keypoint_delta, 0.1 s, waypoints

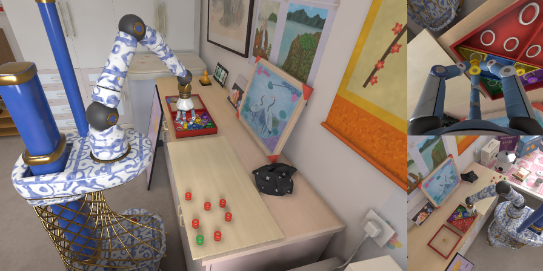R -72 646 1061, 1 100 -3, 71 1 70, 19, tips 0 -18 146, 15 9 147, -15 8 146. Base. Camera 723, 2 56 83, 100 -4 0

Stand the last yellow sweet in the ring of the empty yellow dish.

R503507501509500509489500489t500510496i486492493m514493493 B501500500
